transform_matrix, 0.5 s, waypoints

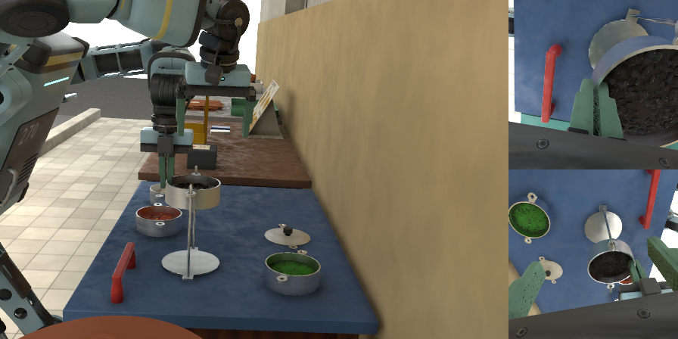R 514 -236 360, -3 23 -97, -99 -15 0, 110. L 411 -57 200, 0 0 -100, 100 -1 0, 3. Base. Camera 527 -1202 540, 7 97 -25, 100 -5 6
right matrix: 0.149 -0.988 -0.033 0.514 -0.961 -0.152 0.229 -0.236 -0.231 -0.002 -0.973 0.360; gripper: 0.110
left matrix: 0.005 1.000 0.004 0.411 1.000 -0.005 0.001 -0.057 0.001 0.004 -1.000 0.200; gripper: 0.003
base: 0.000 0.000 0.000

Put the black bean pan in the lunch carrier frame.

right matrix: 0.149 -0.988 -0.033 0.514 -0.961 -0.152 0.229 -0.236 -0.231 -0.003 -0.973 0.361
left matrix: 0.005 1.000 0.012 0.412 1.000 -0.005 0.000 -0.058 0.000 0.012 -1.000 0.106; gripper: 0.000
